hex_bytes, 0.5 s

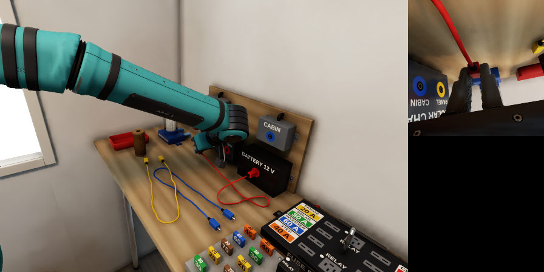R -2 379 693, -38 69 62, -85 0 -52, 13. Camera 436, 1 43 90, 100 -3 0

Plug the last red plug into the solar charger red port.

7CA7CF756A76801A48FF5
